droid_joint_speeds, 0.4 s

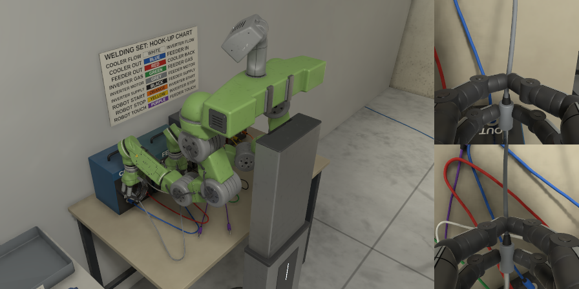R joints -40 -15 57 73 115 154 101, 378 52 176, 0 0 -100, 58 81 0, 0, tips 19 -4 146, 18 5 146, -18 12 145, -18 -13 145. L joints 3 -28 77 58 50 -135 -47, 457 217 161, 1 0 -100, 7 100 0, 0, tips 19 5 143, 18 -5 142, -18 -13 145, -18 12 145. Torso joints 847. Base. Camera -636 942 1227, 56 -64 -53, -75 -66 1

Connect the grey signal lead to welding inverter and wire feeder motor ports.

[0.17, -0.50, 1.05, -0.53, -0.03, 0.04, -0.31, 1.00, 0.000, 0.000, 0.000, 0.000, 0.000, 0.000, 0.000, 0.000, 0.000, 0.000, 0.000, 0.000, 0.03, -0.11, 0.38, 0.00, 0.41, -0.54, 0.51, 1.00, 0.000, -0.002, -0.001, 0.000, 0.002, 0.001, 0.000, 0.002, -0.002, 0.000, -0.003, -0.002, 0.000, 0.000, 0.000, 0.000]
